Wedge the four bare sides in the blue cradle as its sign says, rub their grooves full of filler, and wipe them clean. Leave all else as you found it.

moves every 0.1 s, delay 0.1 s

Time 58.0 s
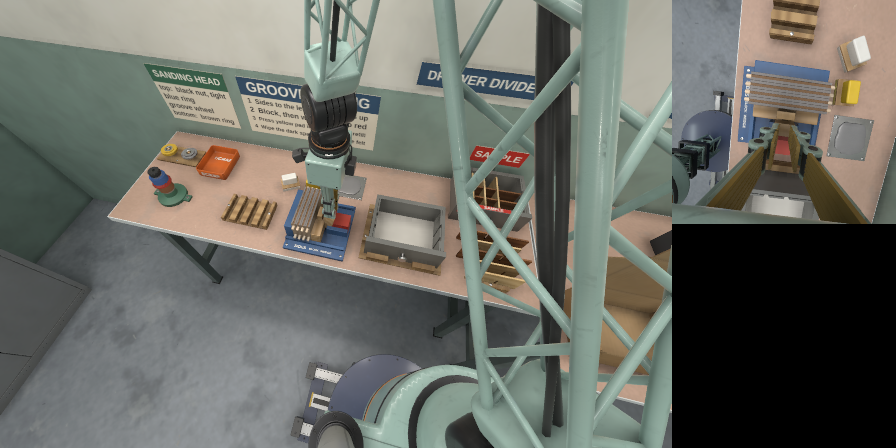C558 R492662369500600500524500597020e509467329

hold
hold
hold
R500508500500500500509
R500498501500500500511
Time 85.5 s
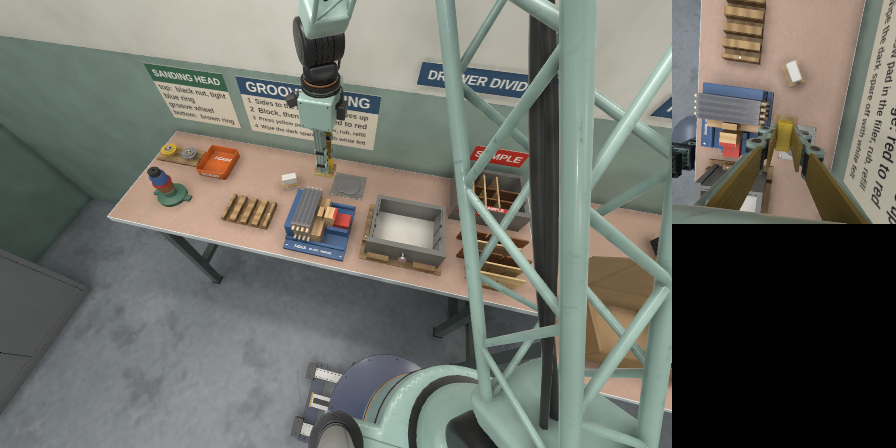C558 R487649402500600500524500597025e512471335

R499501500
R494507502500499500500
R488514506500498500500
R481524510500497500500
R477530511500496500500
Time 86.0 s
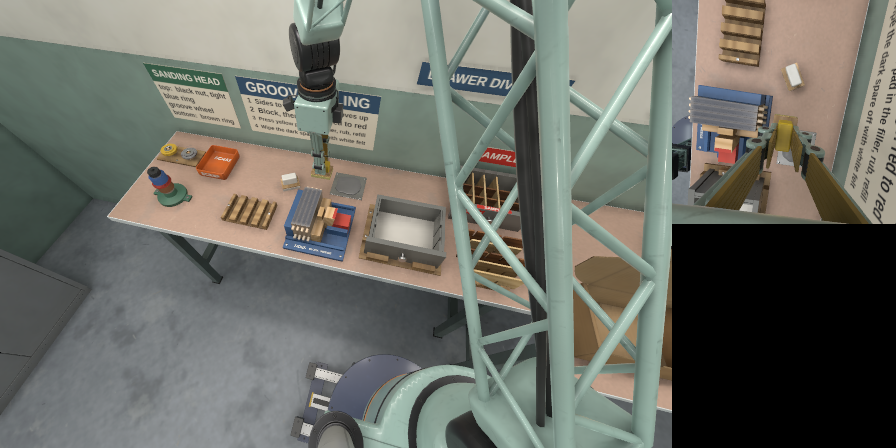C558 R482655405500600499522501598025e508476340

R481537509501497501500
R488540505
R495536502
R499529500
R501518500
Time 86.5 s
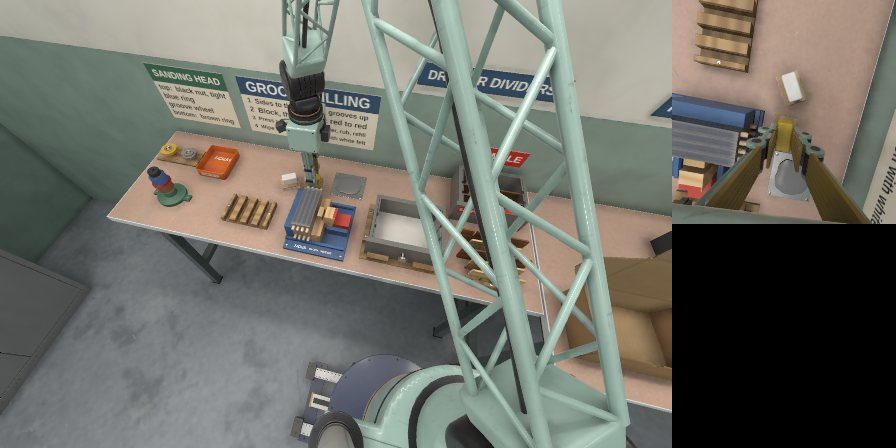C558 R476675408500600500519500598025e501490350

R501510500
R500504500500499500500
hold
hold
R500500500500500500515
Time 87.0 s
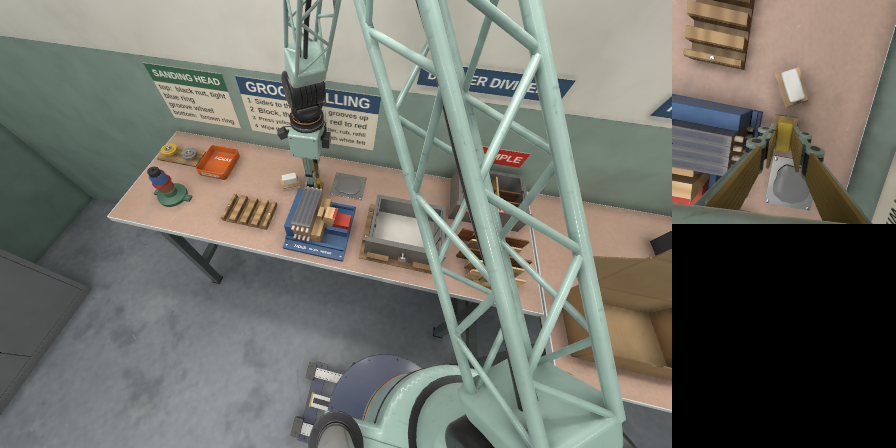C558 R477677408500600500518500598025e500491352

hold
hold
hold
hold
hold
R500494500
